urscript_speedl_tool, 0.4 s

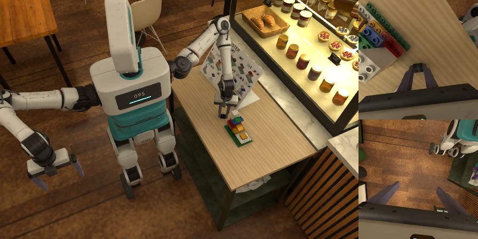R -462 996 465, 0 100 0, 92 0 40, 128. L 240 1342 1040, 0 100 0, -99 0 17, 31. Base. Camera 2146, -1 80 60, 100 2 0

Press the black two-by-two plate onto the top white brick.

speedl(in_tool([0.000, 0.000, 0.000, 0.00, 0.00, 0.00]), a=5) # right
rq_move(0) # right
speedl(in_tool([0.003, -0.005, -0.090, 0.00, 0.00, -0.09]), a=5) # left
rq_move(255) # left
set_base([0.000, 0.000, 0.000])
